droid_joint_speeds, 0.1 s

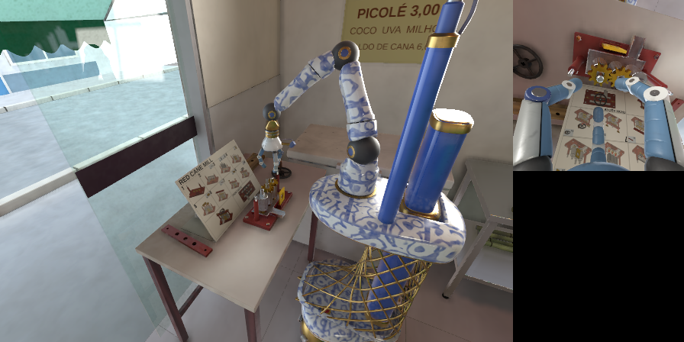R joints 47 23 56 123 -25 47 -46, 423 15 205, 0 1 -100, 31 95 1, 56, tips 0 -36 146, 31 18 147, -31 18 147. Torso joints 591. Base. Camera 25 886 772, 41 -74 -53, -89 -46 -4

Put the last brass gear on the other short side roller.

[0.00, 0.00, 0.00, 0.00, 0.00, 0.00, 0.00, 0.61, 0.000, 0.000, 0.000, 0.000, 0.000, 0.000, 0.000, 0.000, 0.000, 0.000, 0.000, 0.000, 0.00]
